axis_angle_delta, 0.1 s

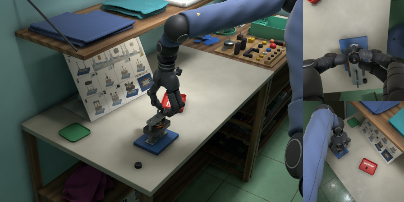R 466 -643 115, 1 1 -100, -66 75 0, 24, tips 0 -24 158, 15 22 161, -15 23 160. Base. Camera 592 629 904, -5 -86 -50, -100 4 3

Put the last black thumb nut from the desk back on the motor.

position: 0.0 0.0 0.8; rotation: 0.18 0.13 -0.98 0.5; gripper: 2.8; thumb: 0.0 -0.3 0.0; index: 0.0 0.4 -0.1; middle: 0.0 0.4 0.0
base: 0.0 0.0 0.0
